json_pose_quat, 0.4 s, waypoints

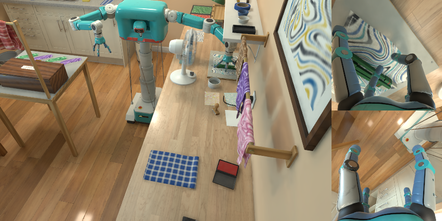R 373 -257 1025, 0 0 -100, 1 100 0, 126, tips 0 -73 123, 72 0 123, 0 72 123, -72 0 123. L 340 765 960, 1 0 -100, 100 0 1, 28, tips 0 22 124, 92 0 112, 0 -20 124, -90 0 114. Base. Camera 1994 627 2011, -71 -15 -69, -20 98 -1
{"right": {"position": [0.373, -0.257, 1.025], "rotation": [0.002, 0.006, 1.000, 0.002], "gripper": 0.126, "thumb": [0.000, -0.073, 0.123], "index": [0.072, 0.000, 0.123], "middle": [0.000, 0.072, 0.123], "ring": [-0.072, 0.000, 0.123]}, "left": {"position": [0.340, 0.765, 0.960], "rotation": [0.003, 0.708, 0.707, 0.004], "gripper": 0.028, "thumb": [0.000, 0.022, 0.124], "index": [0.092, 0.000, 0.112], "middle": [0.000, -0.020, 0.124], "ring": [-0.090, 0.000, 0.114]}, "base": [0.000, 0.000, 0.000]}

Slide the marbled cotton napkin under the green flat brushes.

{"left": {"gripper": 0.062, "thumb": [0.000, 0.038, 0.123], "index": [0.096, 0.000, 0.109], "middle": [0.000, -0.037, 0.123], "ring": [-0.097, 0.000, 0.108]}}
